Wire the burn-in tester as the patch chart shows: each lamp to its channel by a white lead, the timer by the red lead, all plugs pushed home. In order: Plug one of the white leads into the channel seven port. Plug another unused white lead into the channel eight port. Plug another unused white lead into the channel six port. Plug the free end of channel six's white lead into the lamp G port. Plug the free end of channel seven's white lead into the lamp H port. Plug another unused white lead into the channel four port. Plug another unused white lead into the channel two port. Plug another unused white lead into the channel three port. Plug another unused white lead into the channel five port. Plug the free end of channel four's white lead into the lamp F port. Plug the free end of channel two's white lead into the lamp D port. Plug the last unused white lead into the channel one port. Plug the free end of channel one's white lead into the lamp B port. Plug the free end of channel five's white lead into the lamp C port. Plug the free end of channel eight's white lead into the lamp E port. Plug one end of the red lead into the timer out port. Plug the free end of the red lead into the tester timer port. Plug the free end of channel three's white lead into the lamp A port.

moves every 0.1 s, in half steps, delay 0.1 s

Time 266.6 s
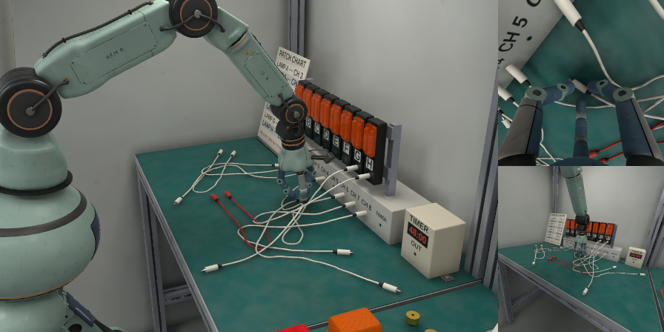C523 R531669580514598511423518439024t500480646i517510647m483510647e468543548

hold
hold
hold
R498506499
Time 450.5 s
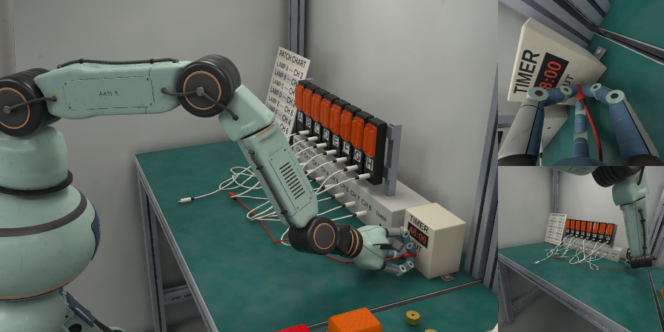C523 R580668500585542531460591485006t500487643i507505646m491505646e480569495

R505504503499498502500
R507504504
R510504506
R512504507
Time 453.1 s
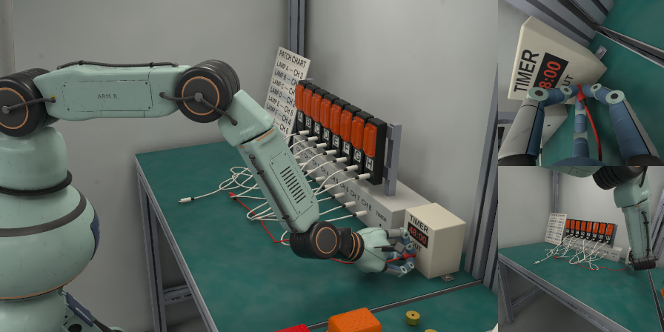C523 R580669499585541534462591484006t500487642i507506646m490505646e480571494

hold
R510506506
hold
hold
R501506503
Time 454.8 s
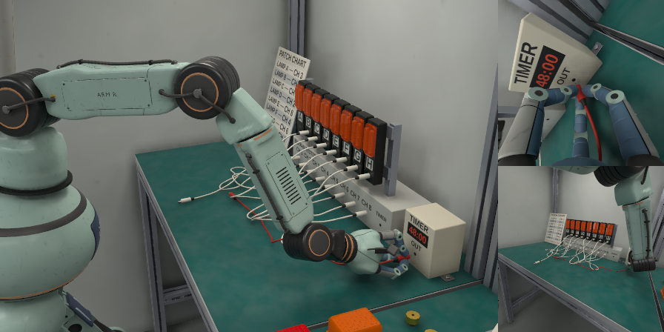C523 R576669498584541534462591484006t500487642i507506646m491505646e479569493

R483502494
R486500496
hold
hold
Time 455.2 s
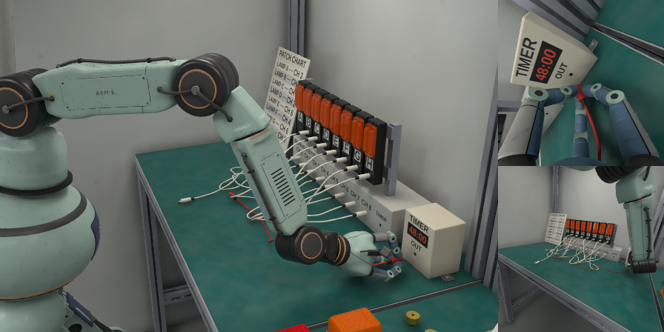C523 R573669497584541534462591484006t500487642i507506646m491505646e479567492

R498500499
R498500499
hold
hold
R508498503
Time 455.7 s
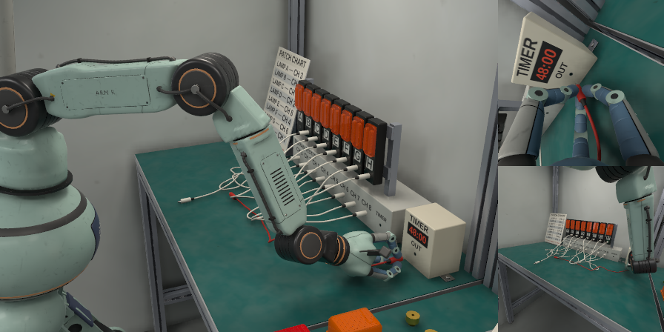C523 R573669497584541535462591484006t500487642i507506646m491505646e479567492

R517496503
R520496506500502500500
R517498506501502498500
R513498506
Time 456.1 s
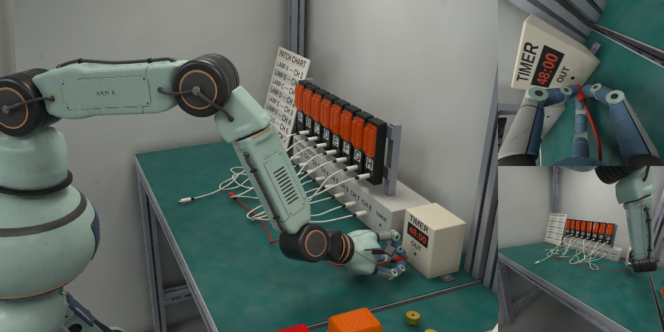C523 R575669498584541534462591484006t500487642i507506646m491505646e479568492

R508500503
R503500499
hold
hold
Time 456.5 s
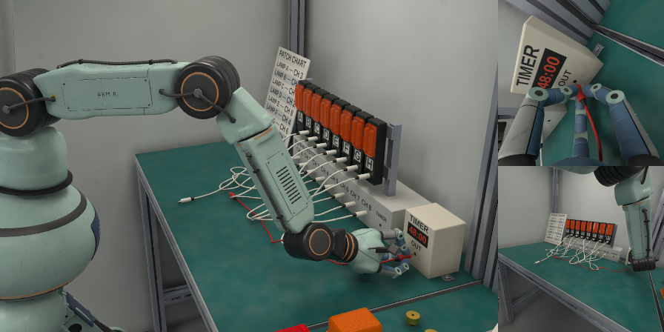C523 R577668498585541534462591485006t500487642i507506646m491505646e479569493

hold
R504500500
R506500501
R508500503
R508500503
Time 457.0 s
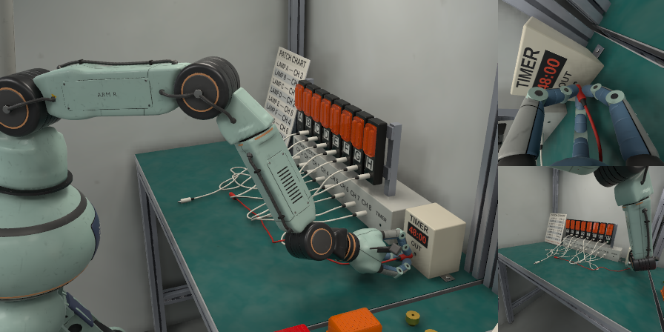C523 R579668498585541534462591485006t500487642i507506646m491505646e479570493

R510500504
R514500504
R516500505
R517500506
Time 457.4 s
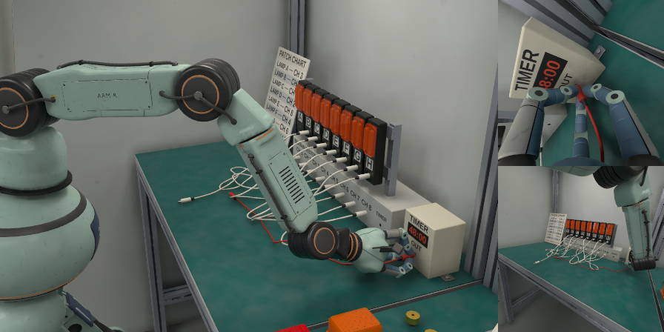C523 R580669499585541534462591485005t500488642i507506646m491506646e479571494

R521500508
R522498509
Rt500515493i472481475m529481475
hold
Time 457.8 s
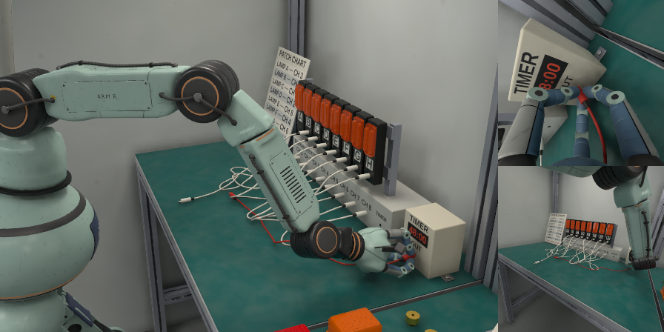C523 R581668499585541534462591485005t500489641i506508645m491507646e480572494

hold
hold
R513502506
R505502503
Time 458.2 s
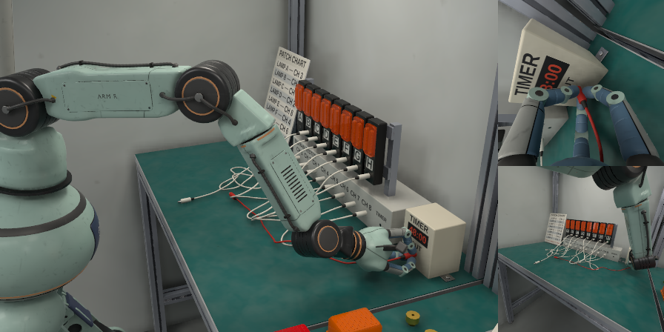C523 R581668499585541534462591485005t500489642i506507645m491507646e480572494

R497502501
R496502500
R494502499t500517490m529483475
hold
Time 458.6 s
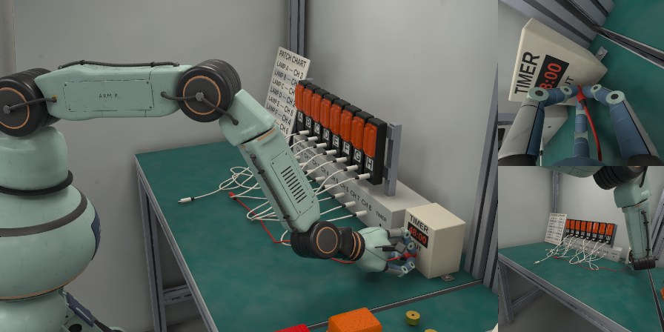C523 R581668499585540534463591485005t500487643i506506645m491506646e480571494

hold
Ri475483478m528484477
Rt500509496i487491491m515492491
Rt500499500i500500501m500501500
Rt500498500i502501500m498501500
Rt500496500i503502500m497502500
Rt500497500i503502499m497502499
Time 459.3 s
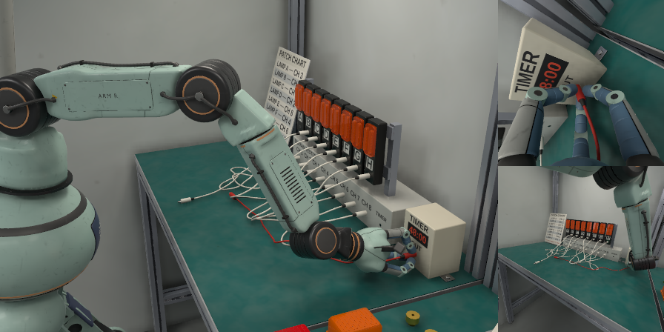C523 R580669499585541534462591485010t500484643i508507646m489507647e480571494

Rt500498500
R500498500
Rt500498501i507503500m495503500
R486496496501502503500t500499502i508503501
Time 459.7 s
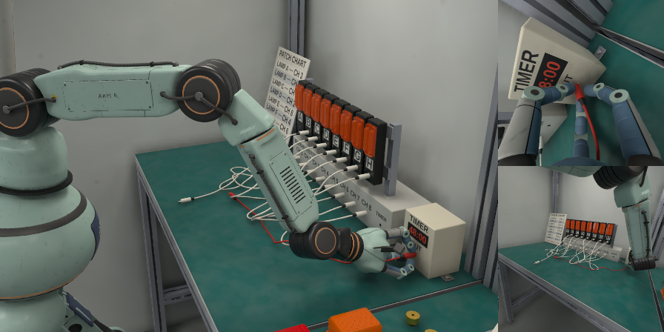C523 R580668499585541534462591485016t500482643i511509646m486508646e480571494

R466488490500504507500t500498503i507502501m496502501
R436470489499500516500t500498502i504501501
R408452497499492525500
R393440516495482530500m499500500
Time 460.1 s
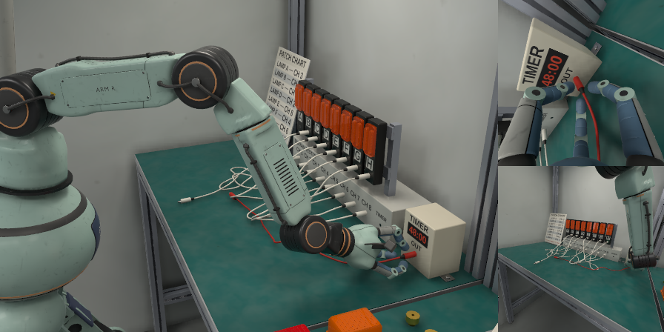C523 R573665497583546533457589485025t500480646i518511646m482511647e478562493

R392440541490470531500t500501500i500499500m501499500
R398446561485460531500t500502500i497498499m504498499
R403452576483454532500t500506498i492495496m509495496
R407460585480452528500t500502499i496498498m504498498
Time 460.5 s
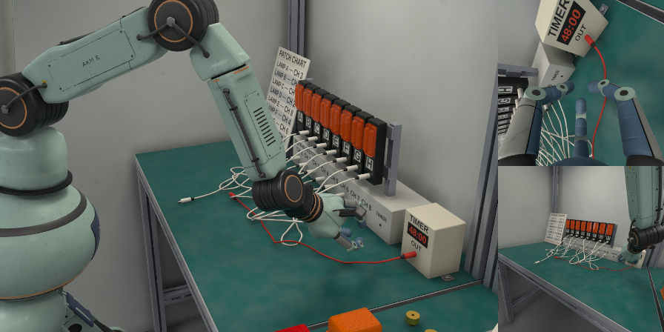C523 R547652507560566544443575466023t500480646i517510646m484510646e467532497

R411466593478452524500t500499501i502501501m498501501
R414472600476450520500
R416478601475450517500t500498501m496502502
R416484603474448515500
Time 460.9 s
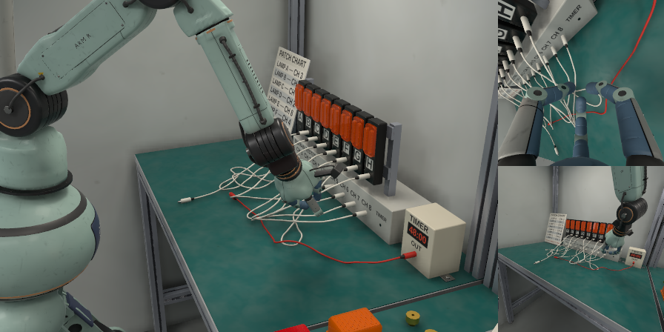C523 R527645527533582548450558436022t500481647i517509646m484509646e459519510

R419488607475446510500
R422494609475444506500
R421500611475442506500
R424508610477442502500
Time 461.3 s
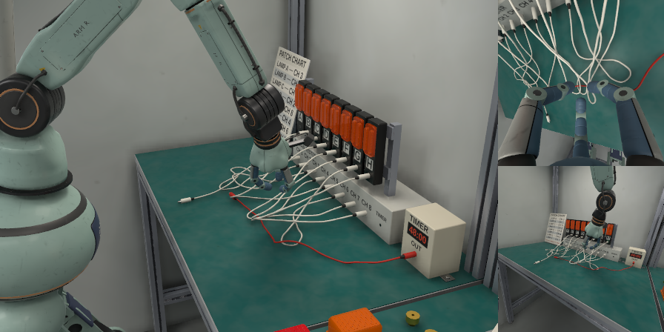C523 R509643549510591539478541411024t500480646i517510646m483510647e453513525

R429518609477444500500
R435530608478442498500
R439546608480442497500
R455558587485452498500
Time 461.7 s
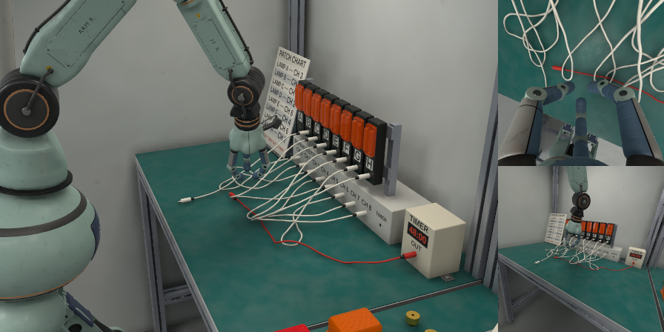C523 R494648572497597525519525405024t500480646i517510646m483510647e451515541

R475566562488466500500
R490554534493482500500
R499534513
R501514503500498500500
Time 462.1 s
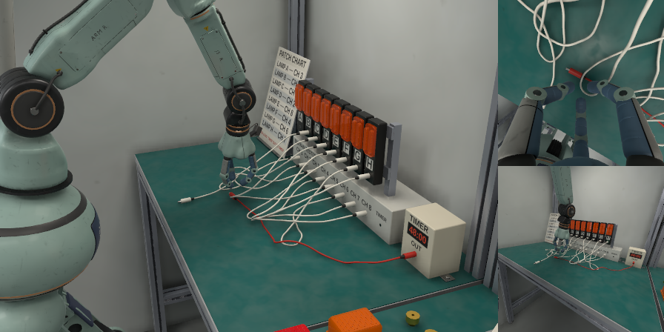C523 R488661584493599516539517410024t500480646i517510646m483510647e455524550

R501504498
hold
hold
R499502502502500501500
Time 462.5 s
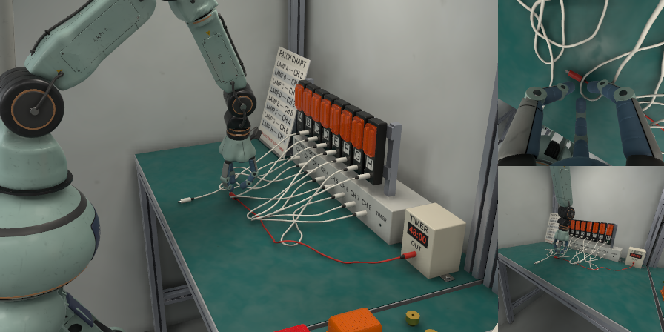C523 R488662584493599516540517410024t500480646i517510646m483510647e455524550

R494510513515498507500
R490520524528494513500
R489524529533492516500
R491522530534492514500
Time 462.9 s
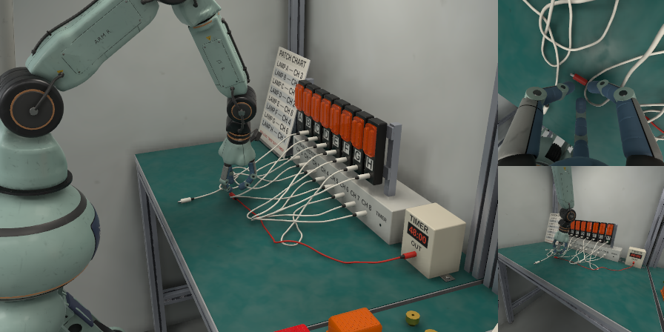C523 R487665588486595527541531414024t500480646i517510646m483510647e459529549

R496524518522494509500
R500524504
R504516493
R508508486
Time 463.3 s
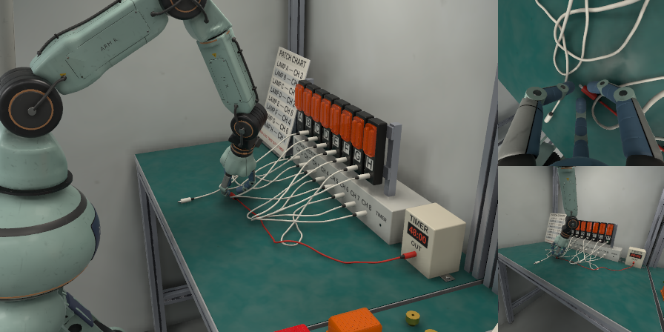C523 R485670591479590538541543420024t500480646i517510646m483510647e463535548

R511504479
R514502471
R516500467
R517500468
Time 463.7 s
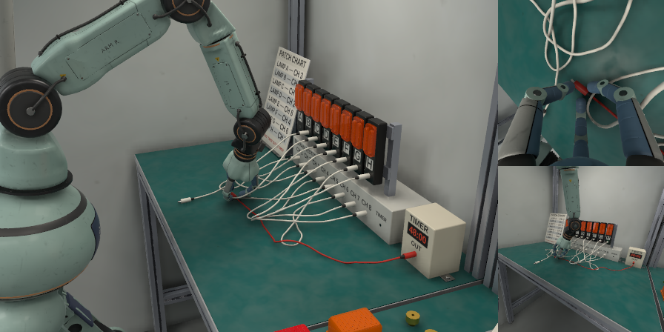C523 R488670586480590539541544420024t500480646i517510646m483510647e465535545

R511500479
R503498492497500498500
R494494510485500493500
R487492525474500486500
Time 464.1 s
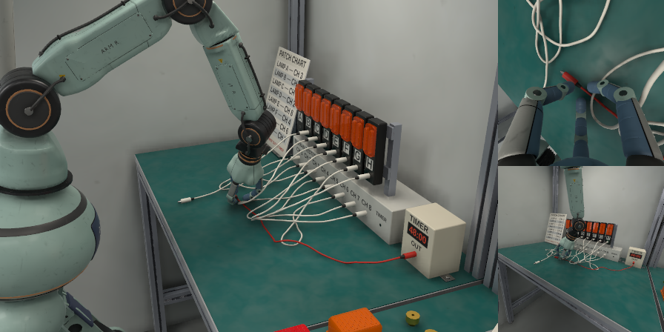C523 R490670582481591537542541419024t500480646i517510646m483510647e464534545

R483490532468500483500
R484490530469500485500
R493494519480500490500
R499500506
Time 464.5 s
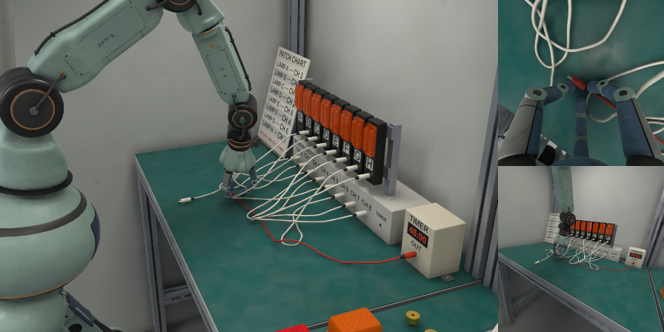C523 R487668587490598519545521413024t500480646i517510646m483510647e458530553

R500502500
hold
hold
R502506501
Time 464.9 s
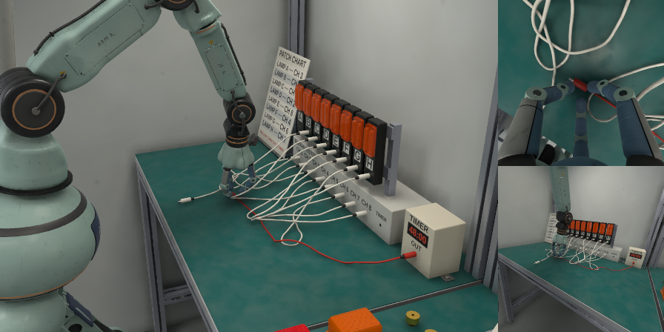C523 R487668588492598516546518413024t500480646i517510646m483510647e457530554

R504512500498500499500
R504516500
R500512500
R498508503
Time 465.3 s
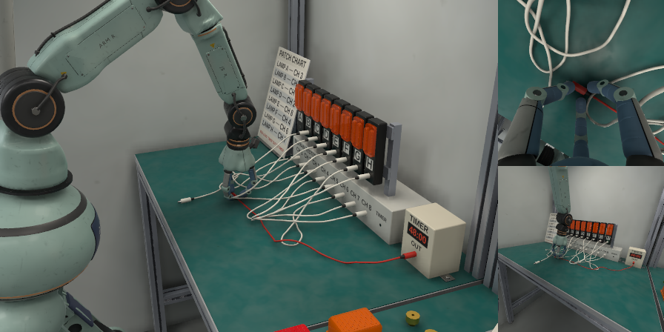C523 R488671588492599515546517413023t500481646i517510646m483510647e458531555

R497508505
R496510507t500498501
R496510507t500497502
R497510505
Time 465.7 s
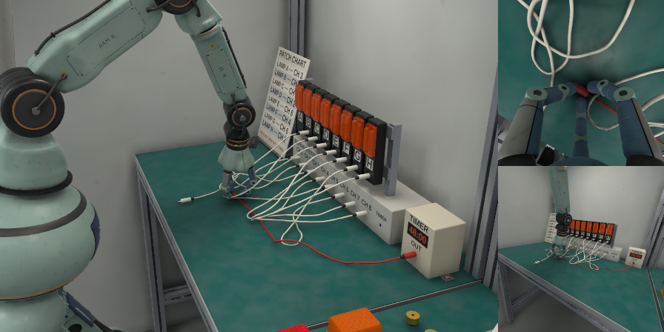C523 R487671589492599515546517413021t500484644i517510646m483510647e458532556

Rt500500503i496498500m504498500
R497510501t500501502
Rt500501502i496498500m505497500
Rt500501502i496498500m505497500
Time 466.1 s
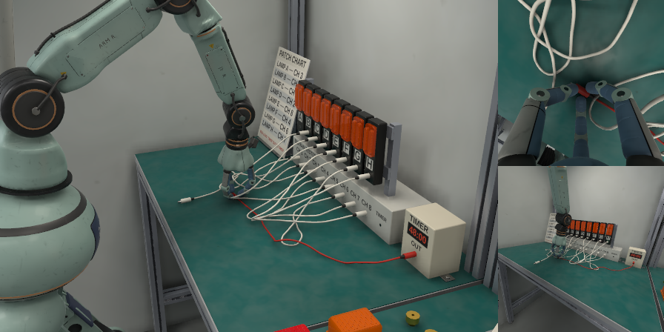C523 R487671590492598516546517413014t500487645i514508646m486508647e458532556

Rt500501502i496498500m505497500
Rt500502502i496498500m505497500
Rt500502501i496497500m501500499
Rt500503501i496497500
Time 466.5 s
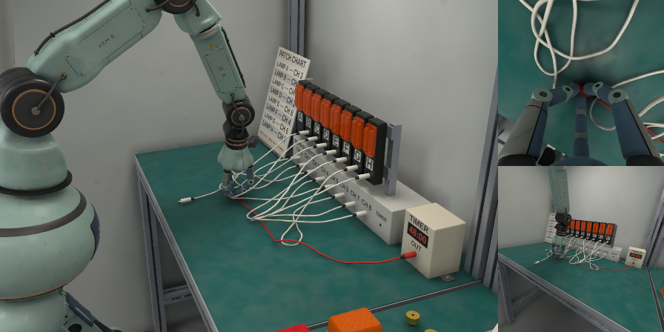C523 R487670590492598516546518413008t500488646i511506647m489506648e458532556

Rt500504501i500500499m500500499
hold
Rt500505500i501501499
Rt500506500
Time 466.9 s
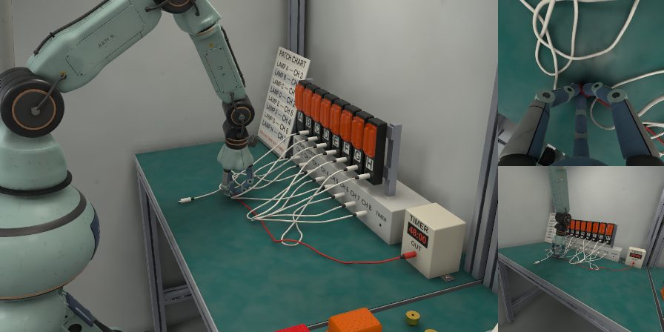C523 R487670590492598516546518413007t500490647i511506646m489506647e458531556

Rt500505497i495497497m506497497
Rt500515491i482490489m518489488
Rt500524484i472484479m528484478
Rt500526482i470484475m531483474
Rt500526483i470486476
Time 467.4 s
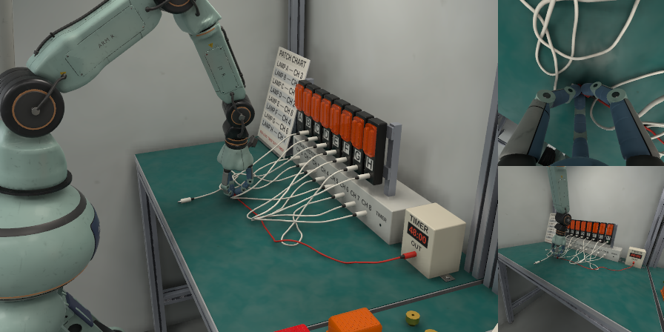C523 R487670590492598516546518413002t500492646i510501645m490501645e458531556

hold
Rm530488476
Rt500529479i467486471m534486470
R500512496t500531477i464484467m536485466
R500510496i465484467m535484466
R500510496t500521485i475490479m526489478
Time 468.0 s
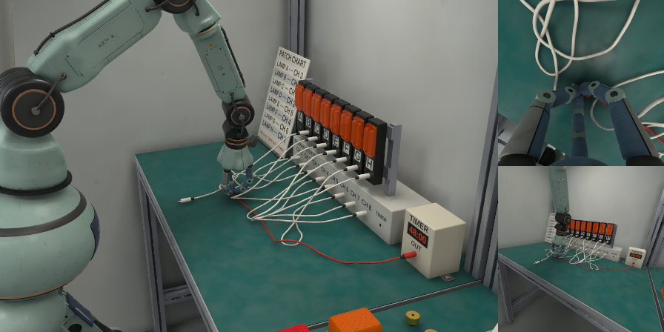C523 R487670590492598516546517413000t500492646i507498643m492498644e457531556

R502510497t500501496i498503497m503502496
Rt500485500i515512504m486512503
Rt500484501i516513505m484513504
Ri516513507m486512505
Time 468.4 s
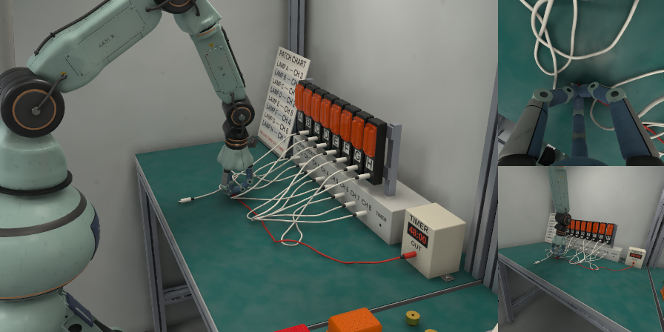C523 R487671590492599515546517413003t500489644i508500641m491500642e458532556

Rt500490503i508507503m493507503
Ri502503501m498503501
R500498500t500499500
R503488492t500501500m500501500
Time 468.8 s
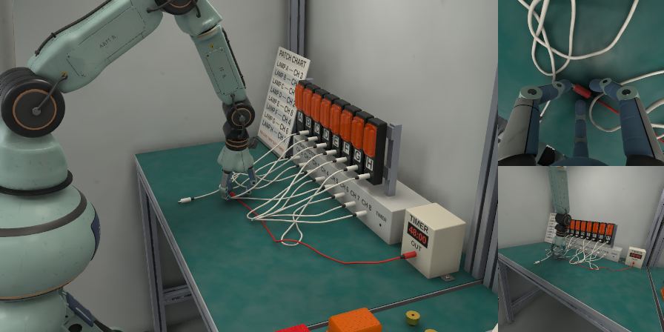C523 R487671589492599515546517413035t500473647i522512647m478512647e458532556

R506476487t500506500i496498500m505498500
R509468482
R509468482t500502499i498499499m502499499
R508472484t500508497i490494496m509495496
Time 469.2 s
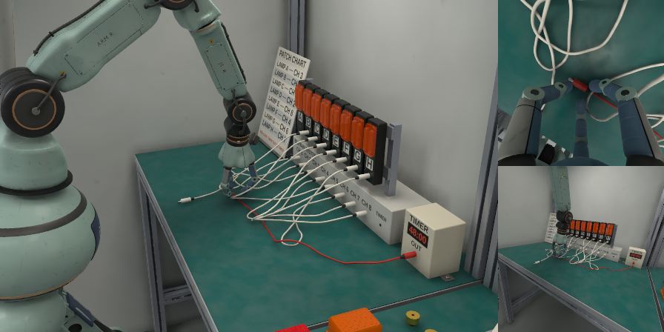C523 R488667587492599515546517413028t500478647i519511647m481511647e457529553

R505480489t500502500i499499500m501500500
R503488495m500500501
R502494497
R501498498
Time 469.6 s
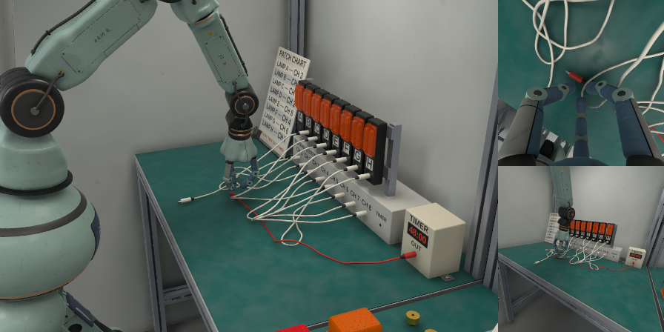C523 R489662585492599515546517413022t500481647i516509646m484510646e455525551

hold
hold
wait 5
R496510507
R493520512
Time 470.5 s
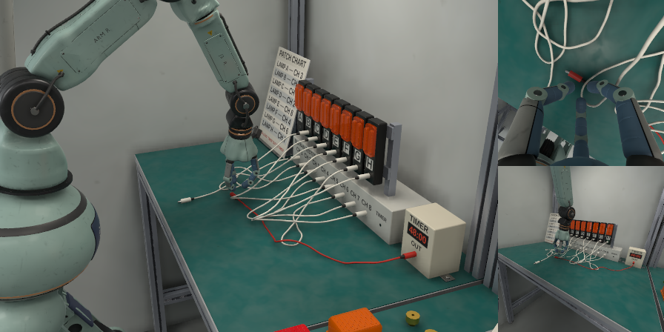C523 R489662585492599515546517413023t500480647i517510647m483510647e456526551

R492524516502498501500
R492522516
R495520508
R498516503
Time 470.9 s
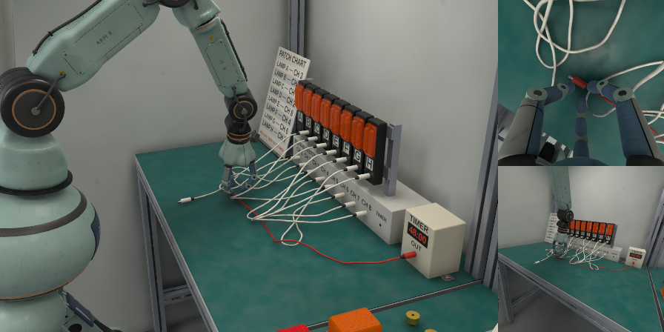C523 R488667588492598515546518413023t500480647i517510647m483510647e457529554

R500510500
hold
hold
hold
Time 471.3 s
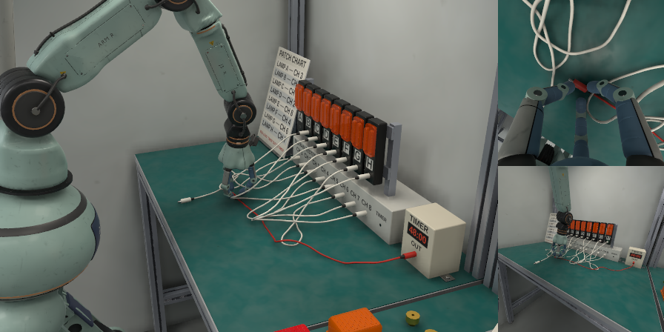C523 R487669588492598516546518413023t500480647i517510647m483510647e457530554

R502506501
R504510500
R503512499
R500512500
R498510503
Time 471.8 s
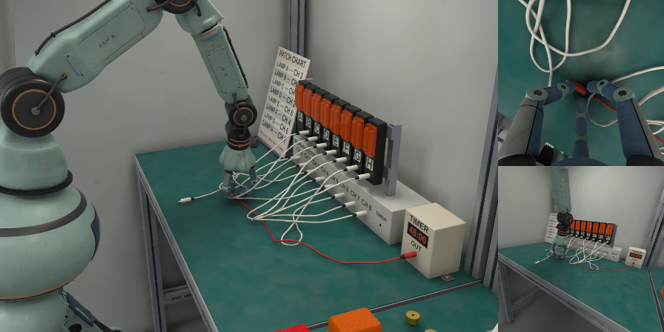C523 R488670588492598516546518413023t500481647i517510647m483510647e458531554

R497508505t500499500
R496510507
R496510507t500497501
R497510505t500495502
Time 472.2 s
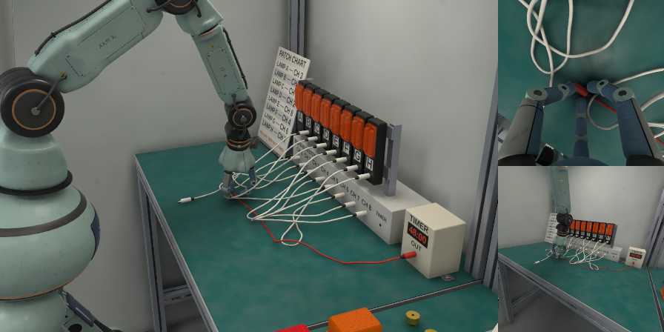C523 R487671589492598516546518413021t500484644i517510647m483510647e458532555

Rt500499503i496498500m504497500
Rt500500502
Rt500502502i495497500m504497500
Rt500503501i495497500m505498500
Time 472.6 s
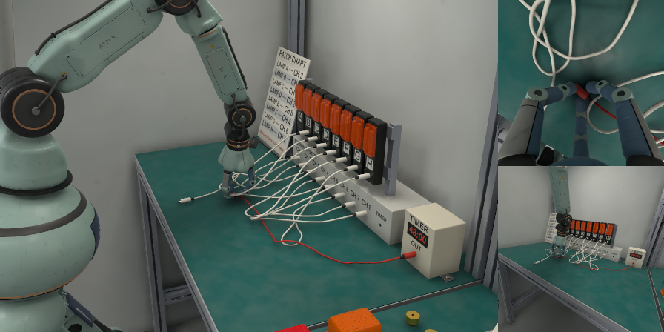C523 R487671589492598516546518413016t500484645i514508647m486508647e458532555

Ri495497500m505498500
Rt500502502i495497500m505497500
Ri499500499m501500499
Rt500503501
